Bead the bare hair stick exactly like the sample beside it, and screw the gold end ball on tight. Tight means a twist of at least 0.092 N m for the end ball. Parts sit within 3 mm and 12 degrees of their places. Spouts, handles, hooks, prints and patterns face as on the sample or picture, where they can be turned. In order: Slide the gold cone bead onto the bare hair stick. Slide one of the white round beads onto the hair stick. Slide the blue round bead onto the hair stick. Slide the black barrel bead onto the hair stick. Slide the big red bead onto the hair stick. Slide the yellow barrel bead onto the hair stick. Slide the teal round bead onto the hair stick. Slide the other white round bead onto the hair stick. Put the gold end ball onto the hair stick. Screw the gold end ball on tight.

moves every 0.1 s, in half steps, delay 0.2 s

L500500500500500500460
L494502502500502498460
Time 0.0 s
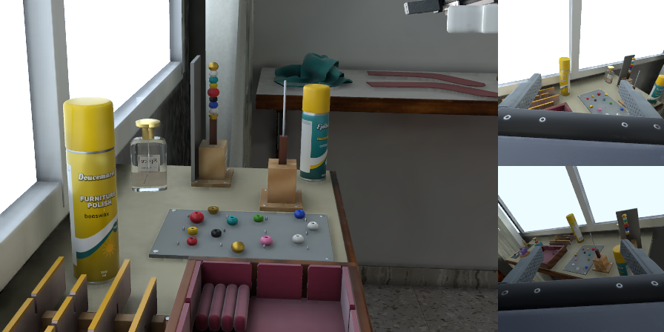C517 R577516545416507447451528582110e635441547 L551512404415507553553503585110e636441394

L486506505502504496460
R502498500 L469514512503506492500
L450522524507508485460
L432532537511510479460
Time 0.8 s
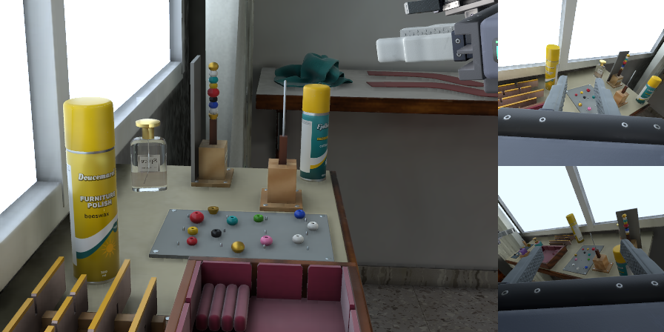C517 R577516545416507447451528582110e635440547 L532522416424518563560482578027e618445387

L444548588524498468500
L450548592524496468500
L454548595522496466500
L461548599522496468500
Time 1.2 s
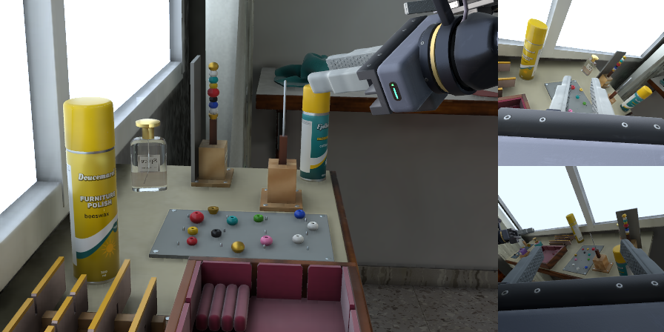C517 R577516545416507447451528582110e635440547 L519532434429524567553456572027e601451386

L465548599522494470500
L469548598520494471500
L471548598516494471500
L471550600512496471500
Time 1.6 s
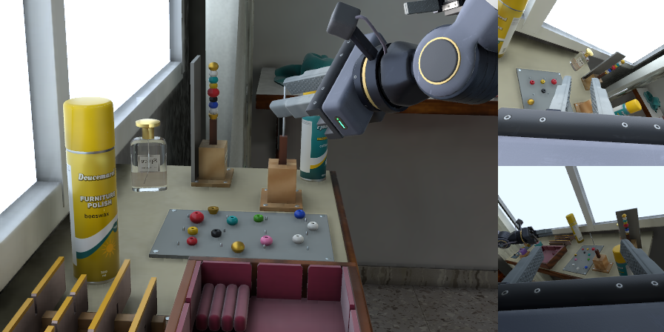C517 R577516545416507447451528582110e635440547 L511541452433528568541437566027e588457389

L469552598508498473500
L469556596502500474500
L466558591494502476500
L466558583483508479500
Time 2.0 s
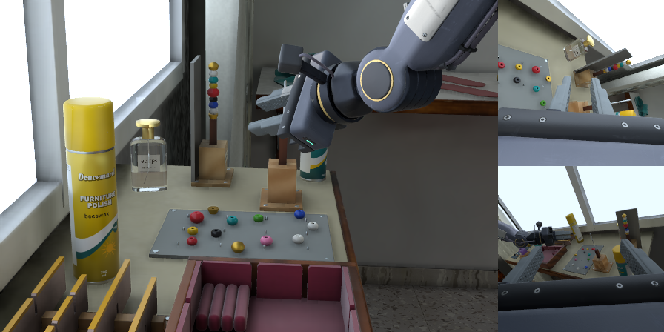C517 R577516546416507447451528582110e635440546 L504552473438536570525425561027e573465399

L468556564473512484500
L473550544467514488500
L478542528465514492500
L477536514464514496500
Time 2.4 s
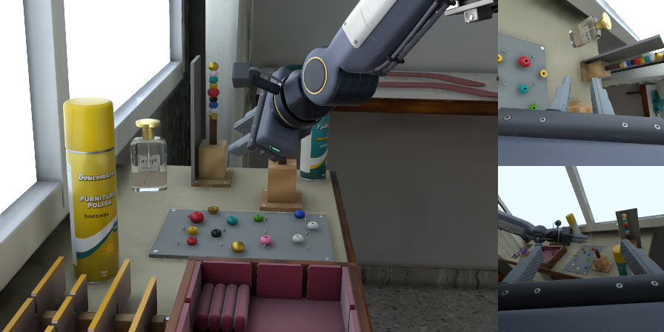C517 R577516546416507447451528582110e635440546 L497566491450556566520433572027e561476410

L478530506464514498500
L482528501462514499500
L488526499462514499500
L492524499464516500500
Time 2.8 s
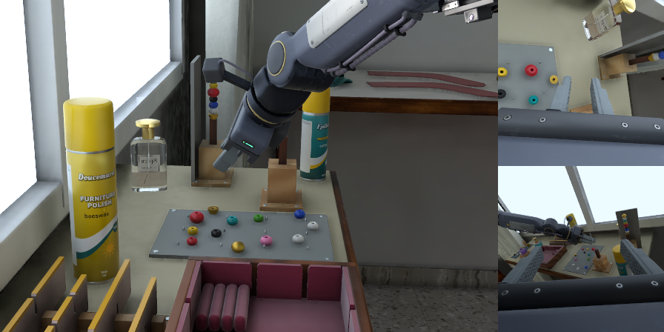C517 R577516545416507447451528582110e635440546 L492573493458574553526454585027e555491406

L492524497464514500500
L492524495462514501500
L491522493462514503500
L495522492466512502500
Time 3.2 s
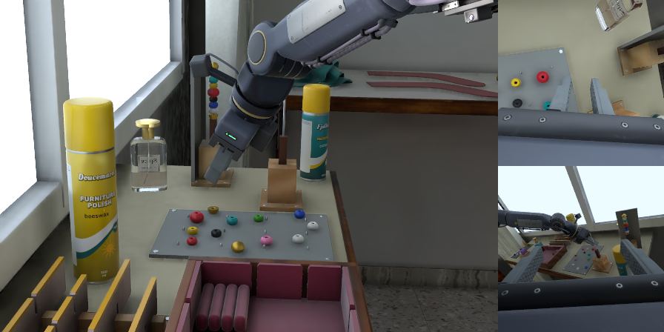C517 R577516546416507447451528582110e635440546 L490578493462584538535475590027e553493411

L497520492468510502500
L499514492478508502500
L500508496490504501500
hold
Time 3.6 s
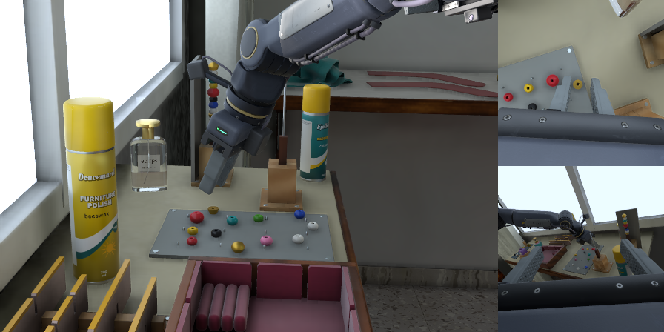C517 R577516546416507447451528582110e635440546 L488583491464591519543499590027e552495423

hold
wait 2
L502498498
L504496498
hold
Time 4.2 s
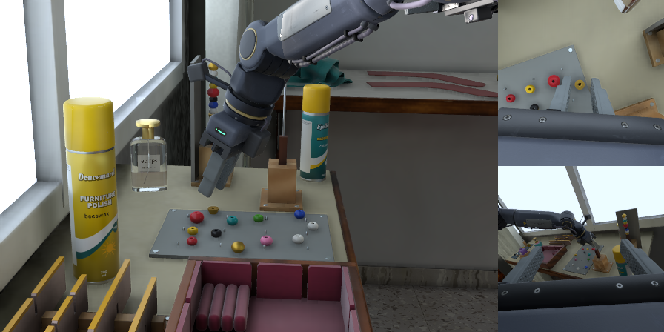C517 R577516546416507447451528582110e635440547 L488583491464591518544500590027e552496423

hold
hold
L502506498
L502514498
L500524498
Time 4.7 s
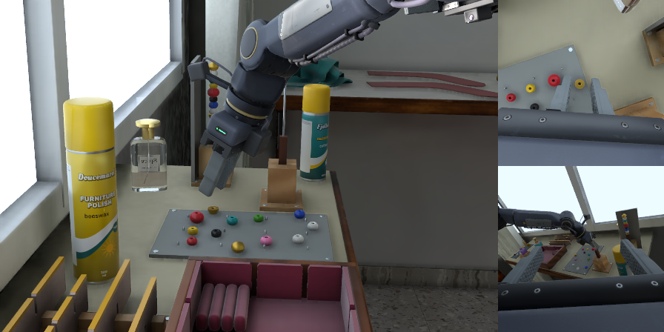C517 R577516546416507447451528582110e635440547 L488583491464591518544499590027e552495423

L500528500
L500526500
L500518498
L500508498
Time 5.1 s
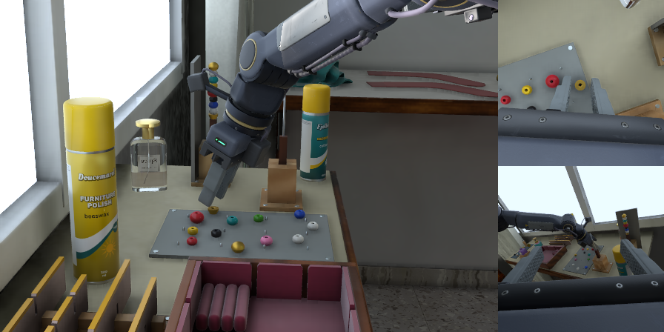C517 R577516546416507447451528582110e635440547 L488588491464591518544499590027e551498424

hold
hold
L502498500498500500473
hold
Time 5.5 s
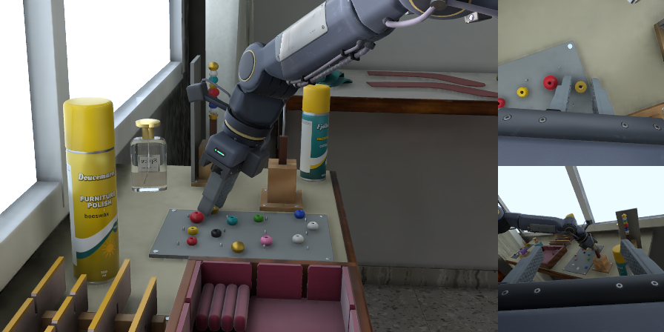C517 R577516546416507447451528582110e635440547 L488590491464591518544499590027e550500425

hold
hold
hold
hold
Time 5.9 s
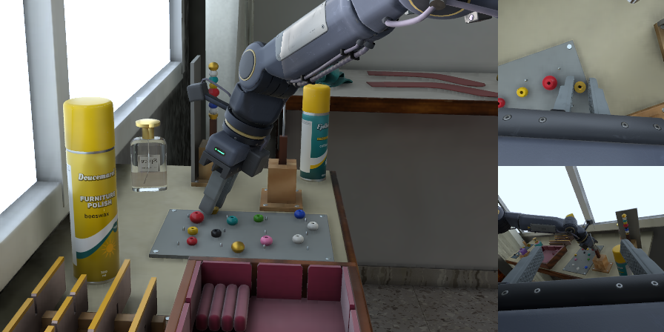C517 R577516546416507447451528582110e635440547 L488590491464592517544500590015e550500425

L502496498
L502488498
L504476498
L508456499
L514436501
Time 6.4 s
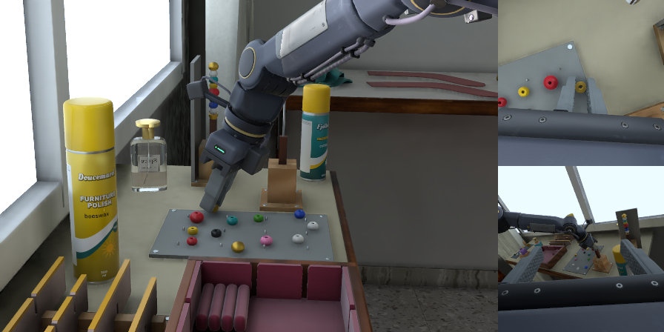C517 R577516546416507447451528582110e635440547 L488588491464592517544500590015e551498425

L522416504
L533406508500502500500
L539402511
L541398513
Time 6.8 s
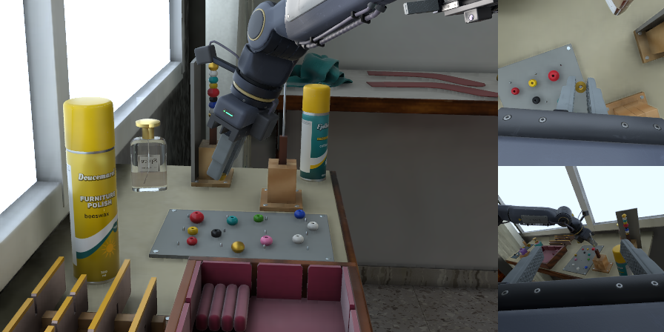C517 R577516546416507447451528582110e635441547 L492572492464592517544500590015e554488422

L543402515
L545408519
L552410526
L554416532500502500500
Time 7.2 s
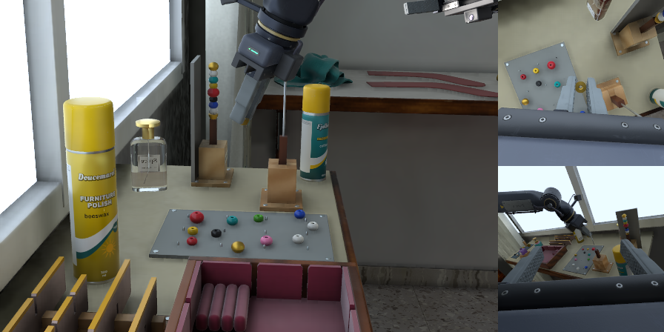C517 R577516546416507447451528582110e635441547 L501552496464592518544500590015e561476420

L557440540
L555466542
L545490535
L534502524
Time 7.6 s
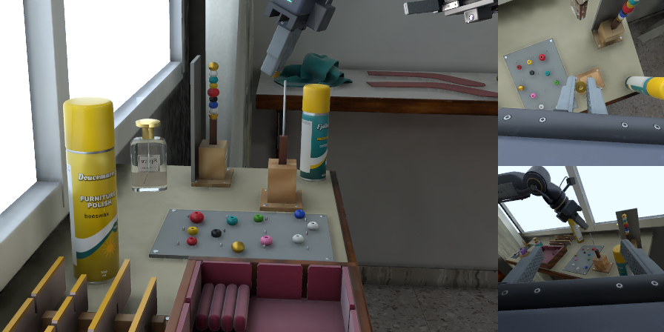C517 R577516546416507447451528582110e635441547 L511540503464592518545500589015e565469422

L521504511
hold
L502498500
hold
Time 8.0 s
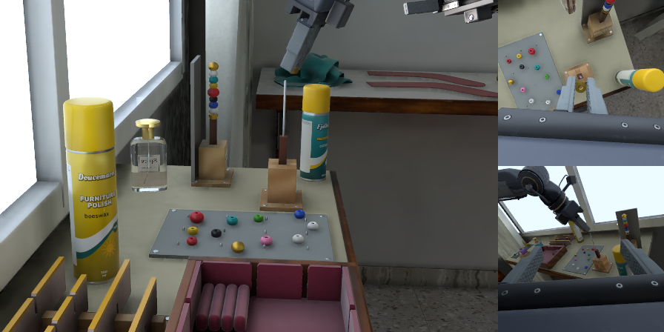C517 R577516546416507447451528582110e635440547 L517540507464592518545501589015e567468426

hold
hold
L494502500
L488504503
L486506505
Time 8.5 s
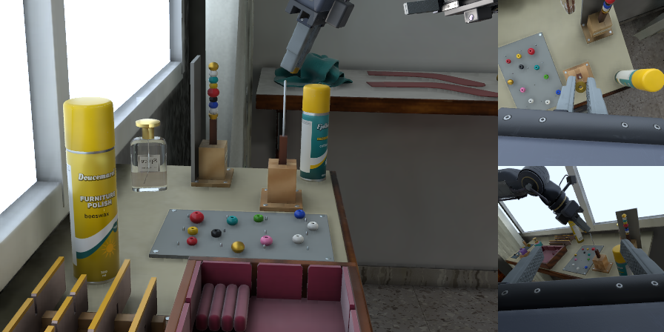C517 R577516546416507447451528582110e635440547 L517540508464592518545500589015e567468426

L492506503
L496508500
L500512500
L502518498
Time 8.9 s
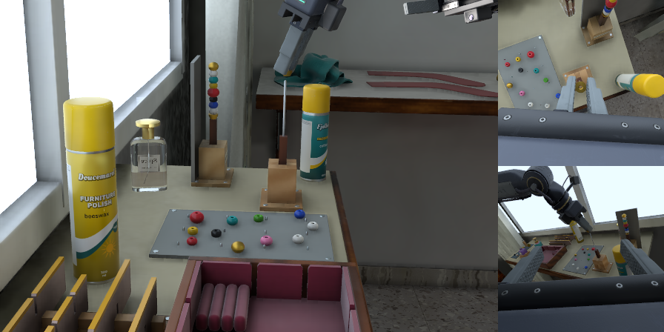C517 R577516546416507447451528582110e635440547 L514541509464592518545500589015e565470428

L502520498
L502532498
L502544498
L502558498
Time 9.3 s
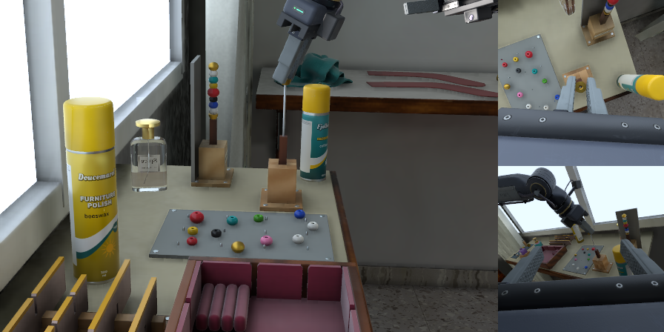C517 R577516546416507447451528582110e635440547 L514546509464592518545500589015e564471429

L502564498
L502558498
L504548498
L502530498
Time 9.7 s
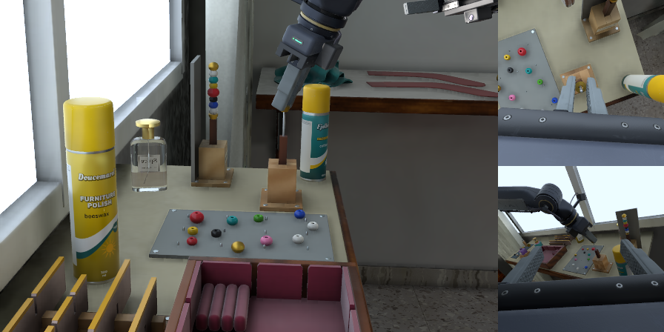C517 R577516546416507447451528582110e635440547 L514558509464592518545501589015e561476431

L502516498
hold
L502500498
hold
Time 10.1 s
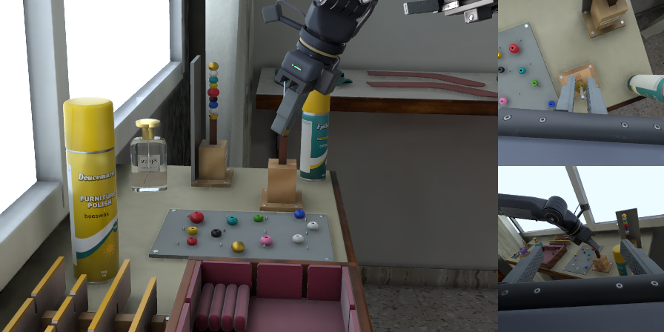C517 R577516546416507447451528582110e635440546 L514564509464592518545500589015e560478431

hold
L502498498500500500516
hold
hold
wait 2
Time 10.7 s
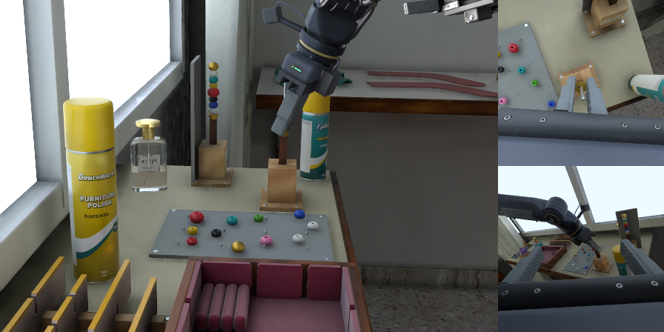C517 R577516546416507447451528582110e635440547 L514564509464592518545500589027e560478431

hold
L506498496
L514498493
L527502484500502500500
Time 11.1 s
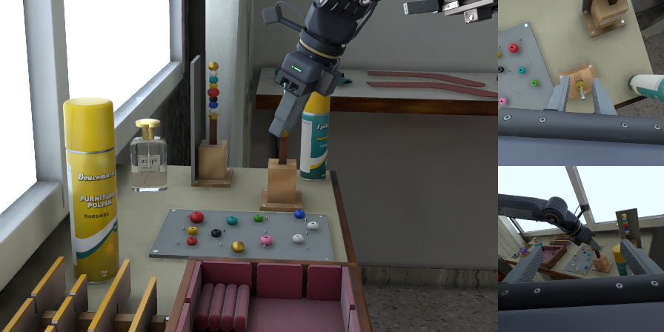C517 R577516546416507447451528582110e635440547 L514564509464592518545500589031e560478431

L538506471500506500500
L541516451500514498494
L533528430500522496500
L522540416498526496500
